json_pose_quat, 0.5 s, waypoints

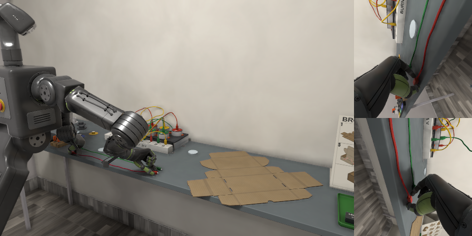R 332 -405 814, 22 -69 -69, 96 29 1, 9, tips 15 30 125, 15 64 125, 6 44 74, -10 40 66, -22 39 59. L 303 92 813, 4 66 -75, -100 4 -2, 9, tips 15 -30 124, 15 -64 125, 6 -44 74, -10 -41 66, -21 -39 59. Base. Camera -522 -1027 1339, 83 49 -26, 51 -86 0
{"right": {"position": [0.332, -0.405, 0.814], "rotation": [0.322, 0.550, 0.735, -0.231], "gripper": 0.009, "thumb": [0.015, 0.030, 0.125], "index": [0.015, 0.064, 0.125], "middle": [0.006, 0.044, 0.074], "ring": [-0.010, 0.040, 0.066], "little": [-0.022, 0.039, 0.059]}, "left": {"position": [0.303, 0.092, 0.813], "rotation": [0.262, -0.649, 0.673, 0.239], "gripper": 0.009, "thumb": [0.015, -0.030, 0.124], "index": [0.015, -0.064, 0.125], "middle": [0.006, -0.044, 0.074], "ring": [-0.010, -0.041, 0.066], "little": [-0.021, -0.039, 0.059]}, "base": [0.000, 0.000, 0.000]}

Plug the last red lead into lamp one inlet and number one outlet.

{"right": {"position": [0.332, -0.405, 0.812], "gripper": 0.000, "thumb": [0.014, 0.036, 0.125], "index": [0.015, 0.059, 0.125], "ring": [-0.010, 0.041, 0.065], "little": [-0.021, 0.039, 0.059]}, "left": {"position": [0.303, 0.092, 0.812], "gripper": 0.002, "thumb": [0.015, -0.035, 0.124], "index": [0.015, -0.060, 0.125], "ring": [-0.010, -0.041, 0.065]}}
